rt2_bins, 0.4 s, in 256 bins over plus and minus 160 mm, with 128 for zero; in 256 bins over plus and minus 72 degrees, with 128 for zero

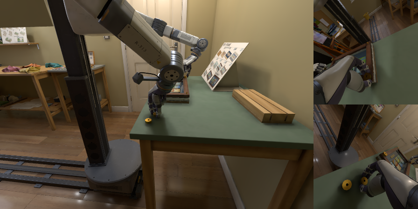R 322 -370 816, 0 -1 -100, -32 95 -1, 25, tips 15 27 125, 24 66 126, 6 67 126, -10 40 66, -22 39 60. L 554 96 862, 0 0 -100, 99 16 0, 19, tips 15 -29 124, 25 -62 126, 6 -64 125, -10 -43 56, -22 -42 51. Base. Camera 302 -887 1078, 4 92 -40, 100 -6 -3

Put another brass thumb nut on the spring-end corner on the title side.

0 128 128 128 128 128 128 242 128 129 127 127 126 127 128 127 127 128 128 128 128 128 128 128 128 128 128 128 128 164 128 135 128 127 119 128 128 121 128 128 129 131 128 129 131 128 128 128
